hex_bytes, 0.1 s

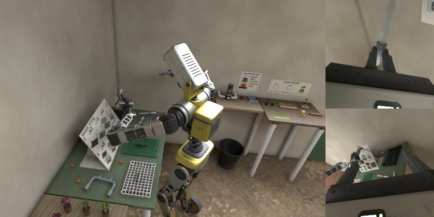R 49 756 1693, -91 11 -39, -29 48 83, 110. L -259 771 1329, -46 -27 85, -78 -33 -53, 14. Base. Camera 1073, 4 55 84, 100 -6 0

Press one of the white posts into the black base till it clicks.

8008008008008008000009197708117AB8A875FFF4800800800
